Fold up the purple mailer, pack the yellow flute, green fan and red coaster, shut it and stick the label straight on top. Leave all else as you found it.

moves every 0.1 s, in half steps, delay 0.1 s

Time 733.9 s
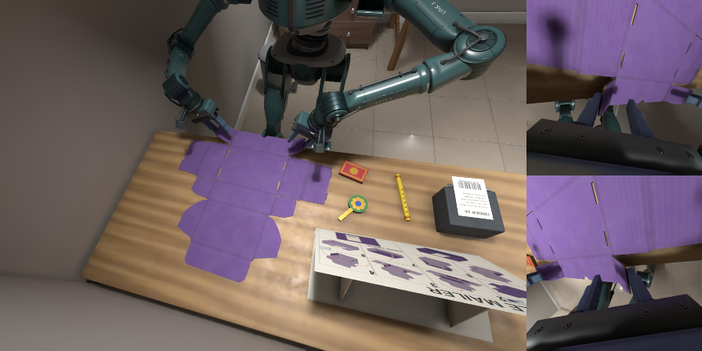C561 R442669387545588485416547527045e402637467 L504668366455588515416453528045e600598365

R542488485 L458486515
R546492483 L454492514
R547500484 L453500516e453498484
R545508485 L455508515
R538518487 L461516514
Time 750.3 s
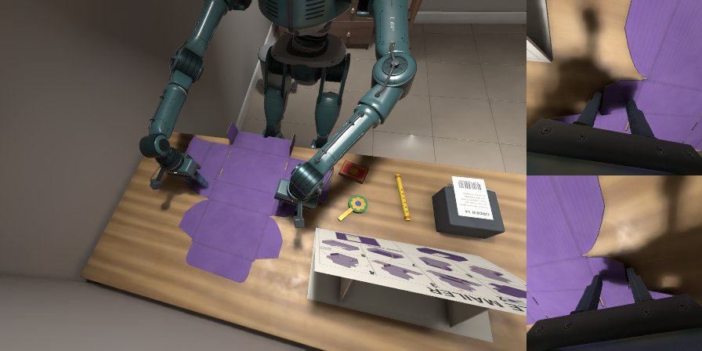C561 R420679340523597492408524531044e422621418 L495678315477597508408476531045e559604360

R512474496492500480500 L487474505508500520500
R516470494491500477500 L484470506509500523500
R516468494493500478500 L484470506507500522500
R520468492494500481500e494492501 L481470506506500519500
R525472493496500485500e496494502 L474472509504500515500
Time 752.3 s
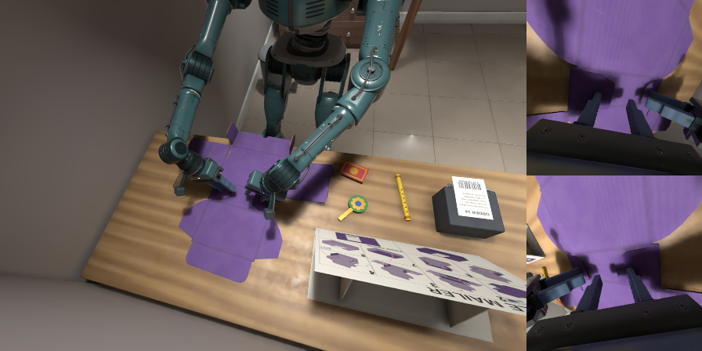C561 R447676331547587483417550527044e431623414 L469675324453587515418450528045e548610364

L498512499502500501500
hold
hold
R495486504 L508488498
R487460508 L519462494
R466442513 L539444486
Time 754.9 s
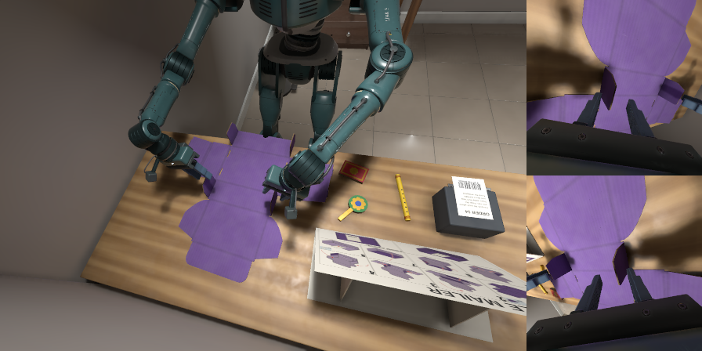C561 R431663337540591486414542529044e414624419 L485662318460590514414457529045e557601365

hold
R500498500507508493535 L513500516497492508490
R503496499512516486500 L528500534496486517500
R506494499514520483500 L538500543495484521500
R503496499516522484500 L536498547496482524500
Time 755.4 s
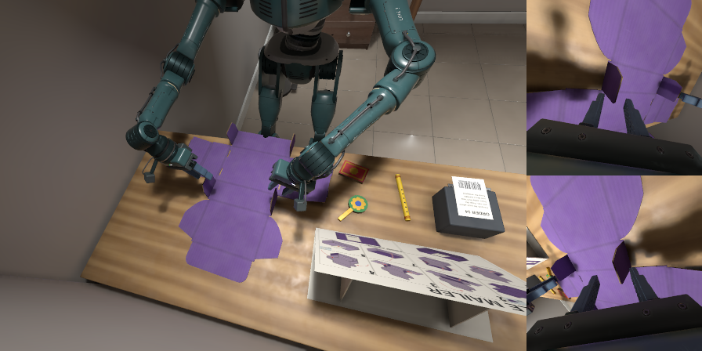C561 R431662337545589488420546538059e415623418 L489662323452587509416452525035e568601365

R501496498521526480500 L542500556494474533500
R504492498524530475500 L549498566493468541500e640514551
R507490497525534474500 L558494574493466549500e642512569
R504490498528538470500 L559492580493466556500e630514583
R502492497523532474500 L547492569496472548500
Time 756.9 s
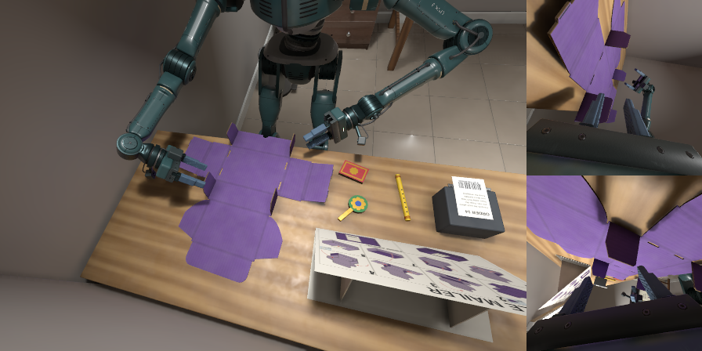C561 R433658335575565486483540590079e418618414 L513662361409521463477403500035e627621407

R501496498515520486500 L505512552499490526500e502528540
R501492496523530477500 L496524580498488530500e493544546
R500492493528536470500 L480536596499490526500
R501492491529538469500 L461542592
R501492491529540469500 L437542578
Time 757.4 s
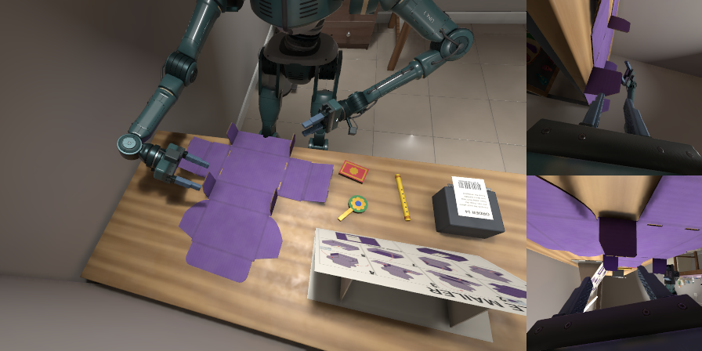C561 R433656334582553477514522597079e417622416 L511668380410500456500400500035e626632419

R501494491529540469500 L413538559500500500500
R505504489529538469500 L398534539
R512516486527536472500 L392528523
R515518489519526479500 L390524514
R509508494510512490500 L389522513
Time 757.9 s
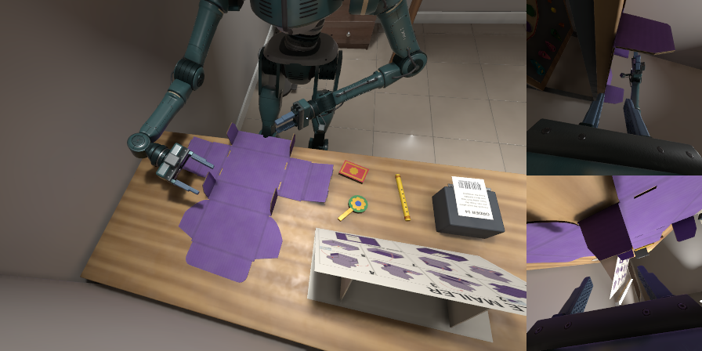C561 R435657331583539460546492588079e418633423 L489677392411500455500400500035e607653431

L413518510
L459508503
R500500500 L493502500
hold
hold
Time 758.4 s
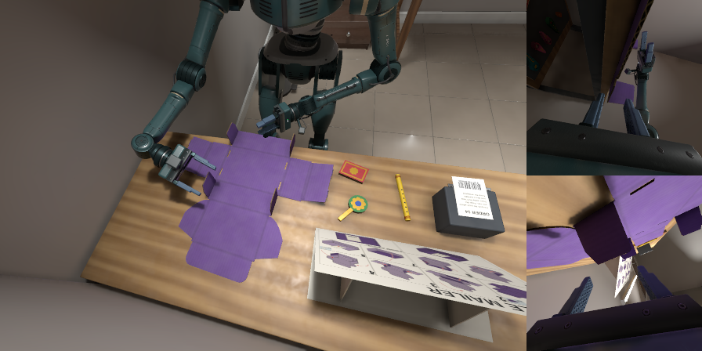C561 R436658330582537457551486585079e420635424 L471680393410500456500400500035e591662435

hold
L479500481
L462502464
L462500464
L474500475500500500465
L487500486
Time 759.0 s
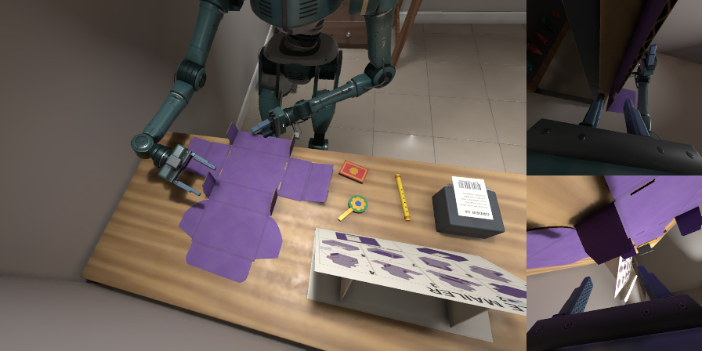C561 R436658330582537457550486585079e419635424 L465680388410500456500400500035e585663432

hold
hold
hold
hold
Le501498491
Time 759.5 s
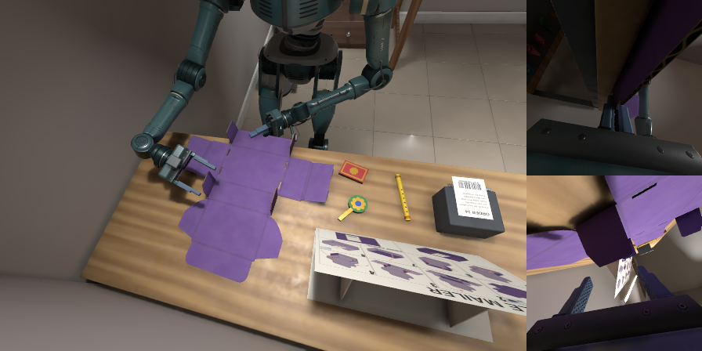C561 R436658331582537457550486585079e420635424 L464680386410500456500400500003e583663431

Le505494475
Le506490456
L500500500e507486444
Le504482437
L499500502500502500500e501478435
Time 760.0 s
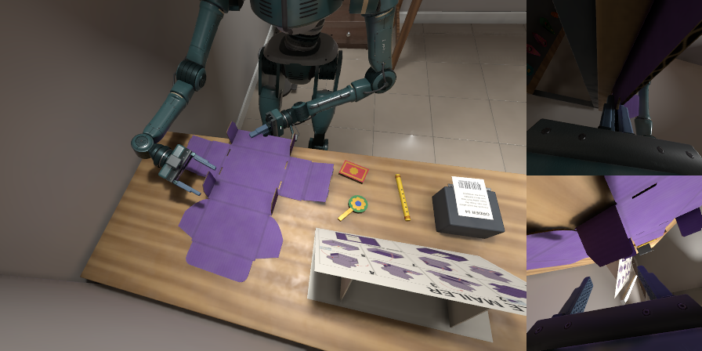C561 R436658330582537457550486585079e420635424 L463680386411500455500400500003e584662423

Le496476432
Le493474432
Le487472435
Le483468437
Le478466436
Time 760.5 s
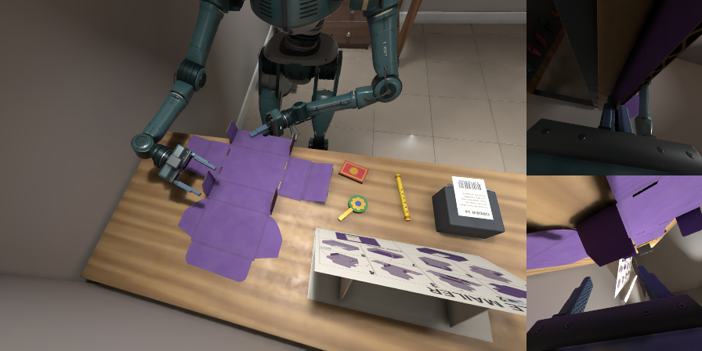C561 R436658330582537457550486585079e420635424 L463680386410500455500400500003e583655406

L499500502e474464439
L499500502e469464442
Le466462447
L500498500504502498500e470464455
L498494499513502495500e490472469
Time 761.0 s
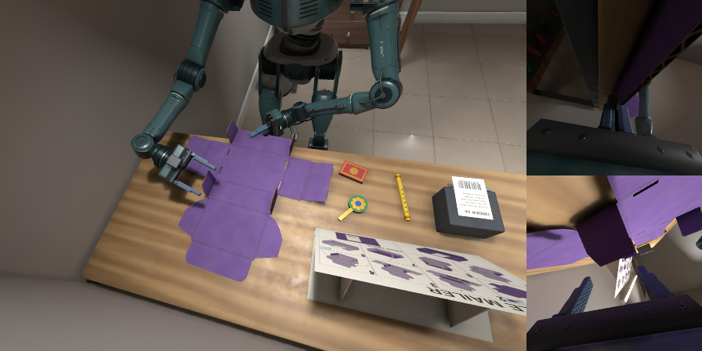C561 R436658331582537457550486585079e419635424 L464680386411500455500400500003e575646390

L498488499527500489500
L498482496539500486500
L499478494547500484500e513462470
L497478493553502483500e504448459
L497482493553502483500e500442458
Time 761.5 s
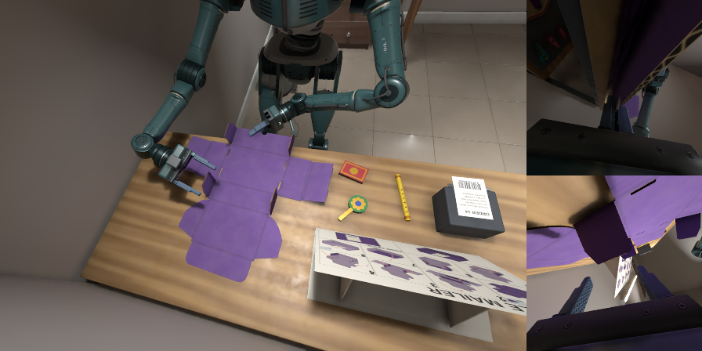C561 R436658331582537457550486585079e419635424 L463676385412520458490404474003e576638383

L497488493542502488500
L496492495530500492500
L497494498525502493500e485456473
L496494499523502494500e462422457
L494494501525502495500e427374444
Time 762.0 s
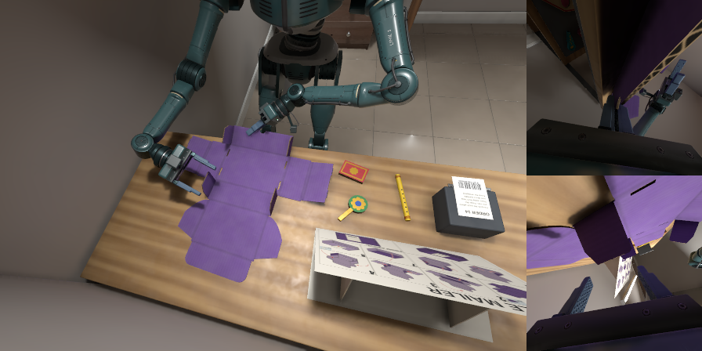C561 R436658331582537457550486585079e420635424 L463672383415542468480419444003e575625374

R500504500 L496494495527502492500e395330452
R499508502 L499494487531502490500e394332478
R499510502 L499494484532500488500e425368499
R500512500 L497492486532500488500e455408508
R501514498 L496490485543500486500e482430509
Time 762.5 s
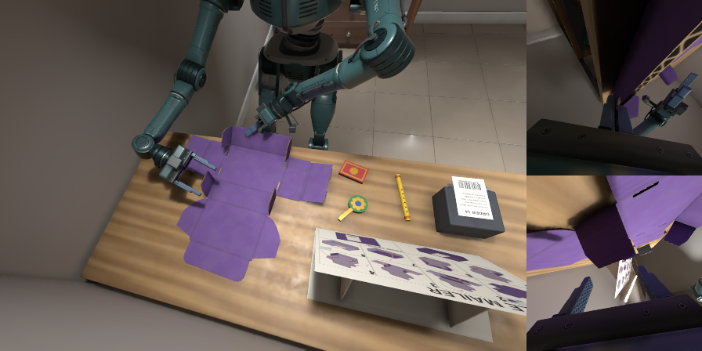C561 R436659331582537457550486585079e420635424 L462670382418553479475434429003e552588365

R502516501 L492490480553500483500e501450506
R501518503 L490490479557498484500e514478500
R499520502 L490494479556498483500
R500520500 L494498481550500484500
R500518500 L494498484541500487500e528540490
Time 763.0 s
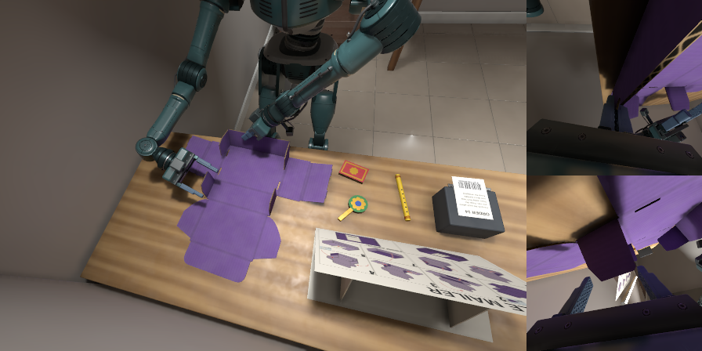C561 R436664331582537457550486585079e420635423 L460668376429570508468478408003e551576366

R502520501 L497500491529500493500e517540493
R502518501 L499500494519500496500e511530495
R500512500 L499500497511500498500
L500500500
hold
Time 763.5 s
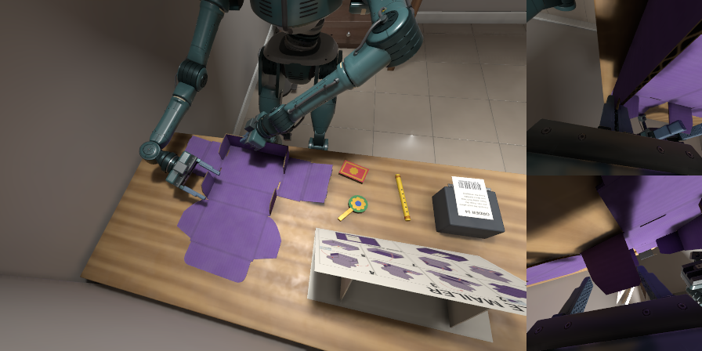C561 R436668331582537457550486585079e421634422 L459667373434571525467503406003e554583365

hold
R500508507500502500500
R501514513
R501506516499500497500
R504490515498498496500
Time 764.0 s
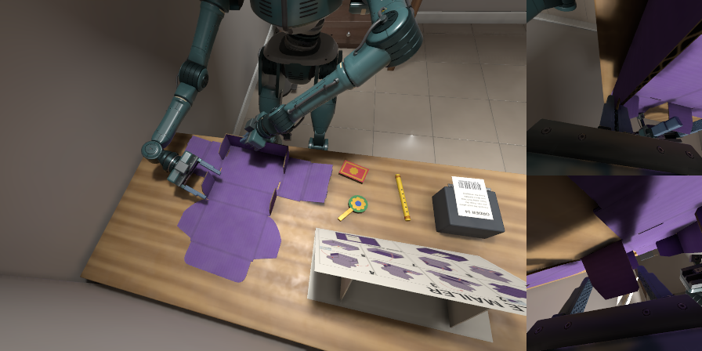C561 R436670333582537457551486585079e421636424 L459667373434571525467503406003e554583365

R505482518496496495500
R504478519496494492500
R505474521494494491500
R507476525494494491500
R508478530495494489500
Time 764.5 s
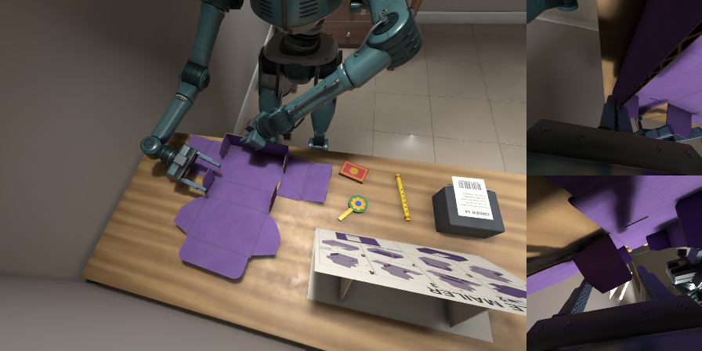C561 R438665338586530459547487587080e421640429 L459667374435571526466504406003e555584365

R509480533495494489500
R511482534495494489500
R511488537496494488500
R513492538497492491500
R514498539499492494500
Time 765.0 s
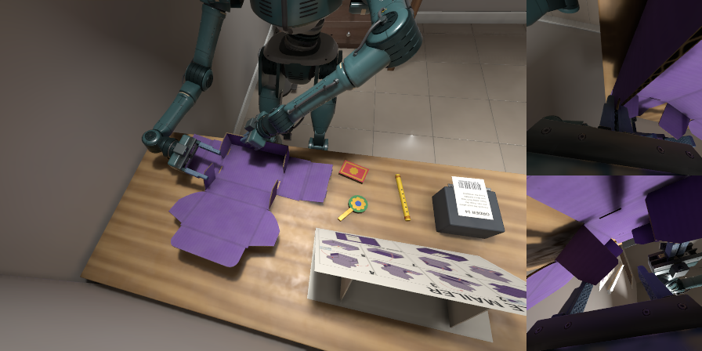C561 R440659346590519461541487590080e421646435 L460667374435571527466504406003e554583365

R514506539499492497500
R513512541498492499500e496518531
R513518538496490502500
R511524534494492505500
R510528528494494505500
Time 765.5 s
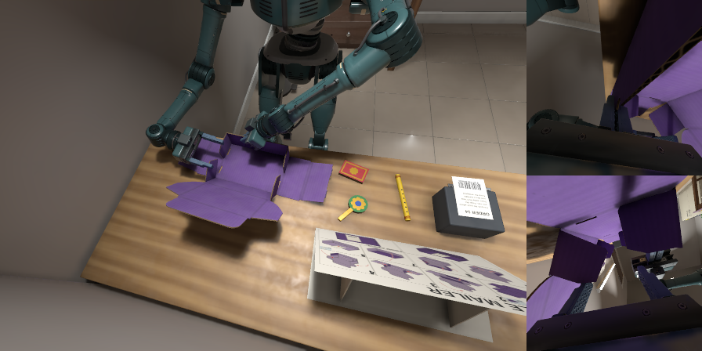C561 R443659355593516466535493593080e421650442 L460667374435571527466504406003e554584365

R509530523494496505500
R505528513498496503500
R501528506503498502500
R500524500506500502500
hold
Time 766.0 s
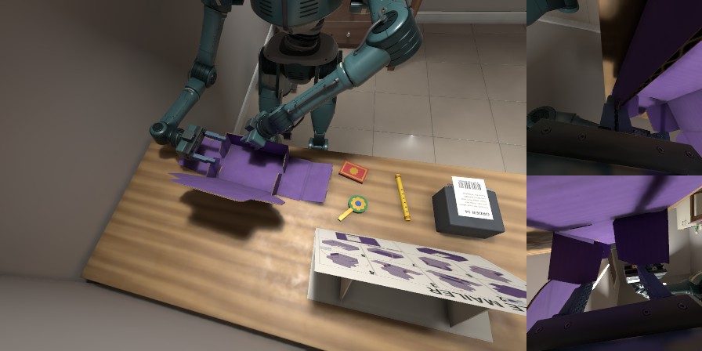C561 R444660359593516468532504595079e422652446 L460667374435571527466504406003e554584365

hold
R501524503509500501489
R503524507
R503522507
R501518503
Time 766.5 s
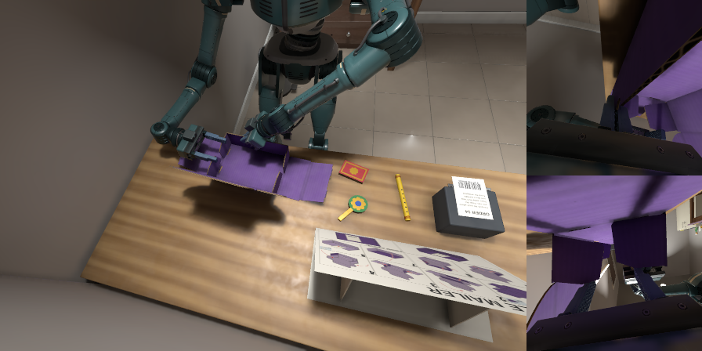C561 R444661360593516468532504595068e422653447 L460667374435571527466504406003e554584365

hold
hold
R501516503512502501491
R503516507514502497483
R504516508514500497500
R504512508511500498487
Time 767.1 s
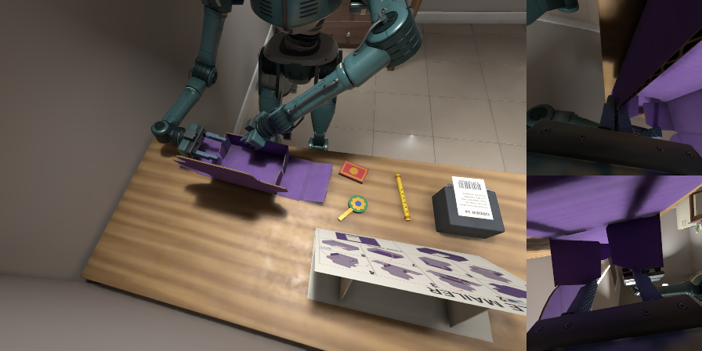C561 R445662361593516468533500595057e422654449 L459667374435571526466504406003e554584365

R504512508511500498500
R503510507509500497500
R502510504
R501508503504500501500
hold
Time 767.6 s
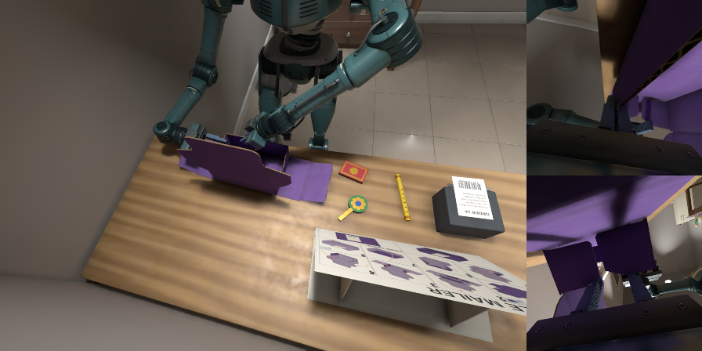C561 R445663363594516469532493594044e422654450 L459667374435571526466504406003e555584365

hold
R503508499 L499498497500498500519
R506510499 L503494495497500501500
L528474488484516501500e531486497
L558454479471536500500e566478497
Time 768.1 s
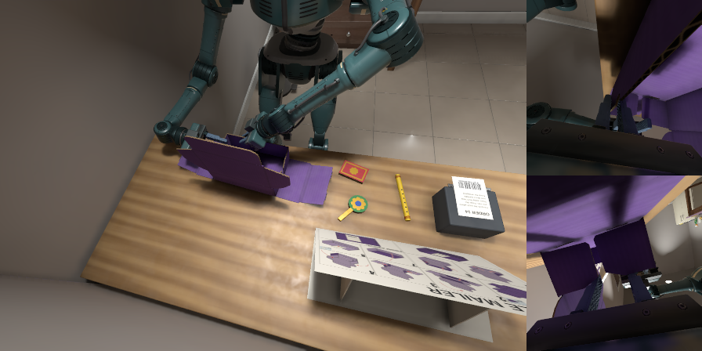C561 R446664363594517469532493594045e422654450 L459667373434571525467503406017e555583365

L574454466464544499500e579484498
R501508498 L582468459462546498500e574488502
L585482454461546497500
L586494453462544498478
L587500448462544498500
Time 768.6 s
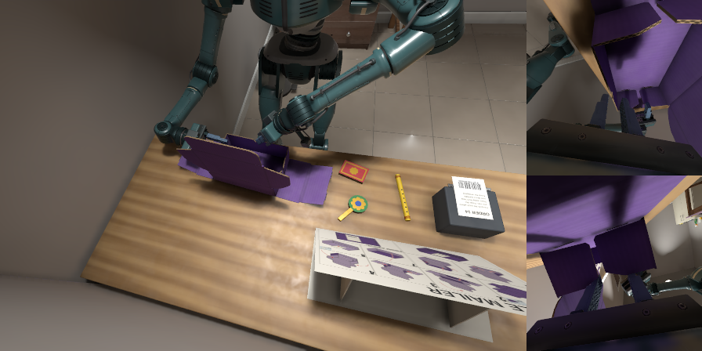C561 R446664363594517469532493594044e423654450 L479657364445580524434476428022e574578365

L589504445462546498500e561498513
L589506445462546498500e557496515
L589506445462544498500
L589504445462544498500
L589504445462546498500
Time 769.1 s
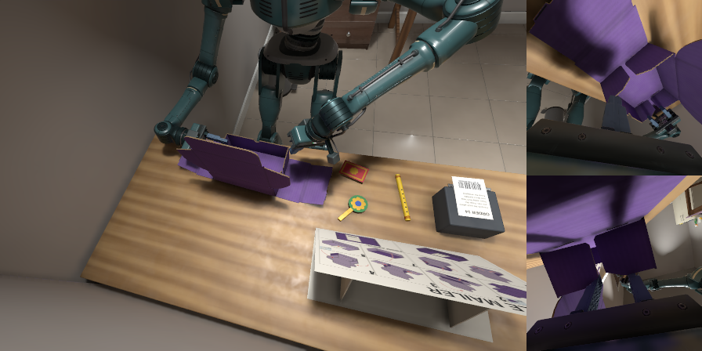C561 R446664363594517469532493594044e423654450 L504658350454588514413459473000e591578369

L587508444462546498500e552504524
L586514443462544498500
L577532444465540498500
L567556449470534498500
L542582461481522499500
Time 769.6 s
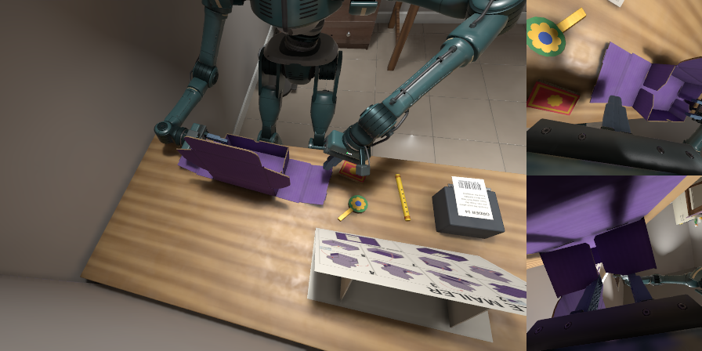C561 R446664363594517469532493594045e423655450 L527661335459591501412460524000e605582375

L519592476491510499500e482542488
L504564488
hold
hold
hold
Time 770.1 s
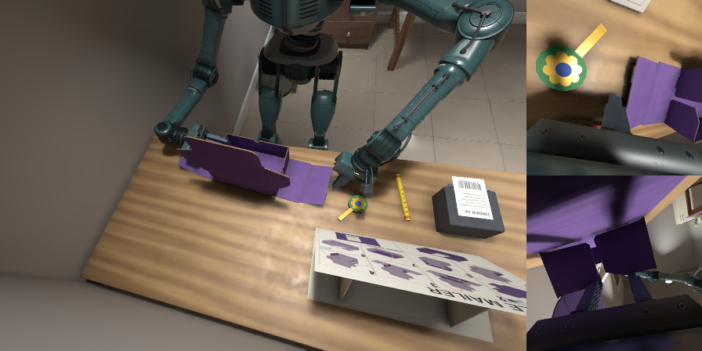C561 R446664363594517469532493594044e423655450 L533678329460591497415463537000e603590374

L486504495500502500500
L474506492499504502500
L472498491494504513500
L478486492485504526500
L477466491477506533500
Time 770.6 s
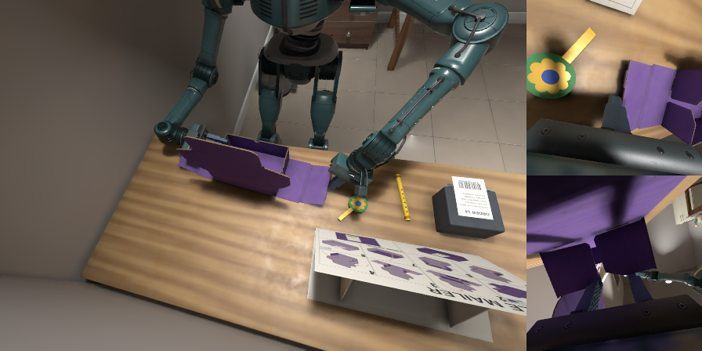C561 R446664363594517469532493594044e423655450 L529678328456590496417461540000e602592373

L467448492472508534500
L457440492468508532500
L455440498470506526500e518496512
L456442511478502514500e503466499
L455448523484498501500e485438490
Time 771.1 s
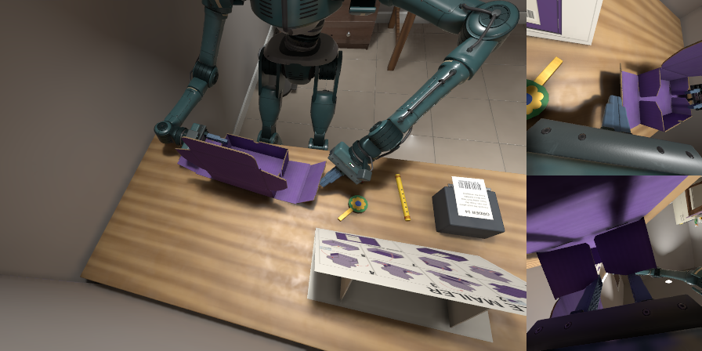C561 R446664363594517469532493594044e423654450 L520665326433571479432452556000e611594379

L455458523491494492500e466428479
L455464515495490487515e463448479
L449468511495488482500
L439470511495486479528
L430476513493482478500
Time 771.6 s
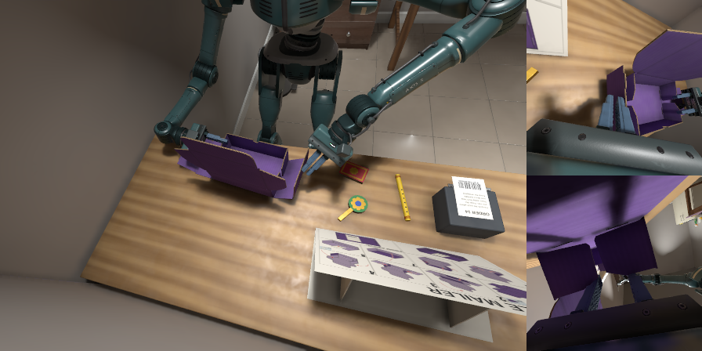C561 R446664363594517469532493594044e423654450 L508653331440573468426463556011e603581374

R500510500 L432488514490480476525
L440502512490480476500e404488470
L450512509490482476522
L464520507491482477500
L475530507494484481518
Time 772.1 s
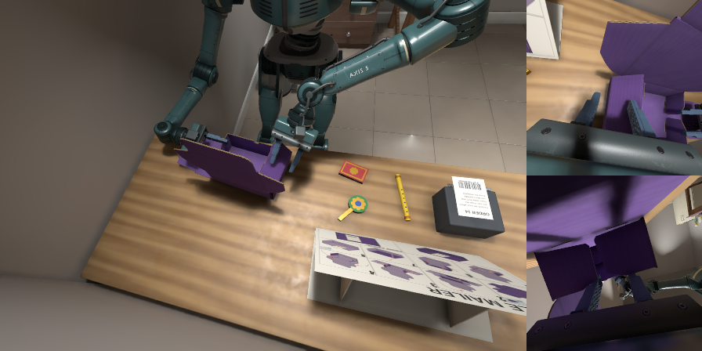C561 R446663363594517469532493594044e423654450 L493650334461580455413483545049e580577366

L478540507494488484500
L473542511495492487500
L475540512505494489500
L483536507516498491500
L492532502513500495500e483510500
